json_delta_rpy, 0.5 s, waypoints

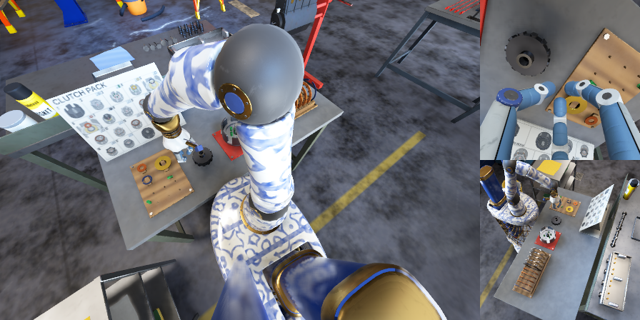R 380 173 139, 6 4 -100, -13 99 3, 15, tips 0 -15 147, 13 8 147, -13 8 147. Base. Camera -3 122 689, 42 -21 -88, -45 -89 0

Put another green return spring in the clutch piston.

{"arm": {"position": {"x": -56.2, "y": 176.4, "z": -50.6}, "rotation": {"roll": -1.3, "pitch": 2.8, "yaw": -0.1}, "thumb": {"thumb_x": 0.0, "thumb_y": 0.5, "thumb_z": -0.5}, "index": {"index_x": 0.5, "index_y": -0.1, "index_z": -0.8}, "middle": {"middle_x": 0.2, "middle_y": -0.1, "middle_z": -0.5}}, "base": {"forward": -0.1, "left": 0.1, "turn_left": 0.0}}
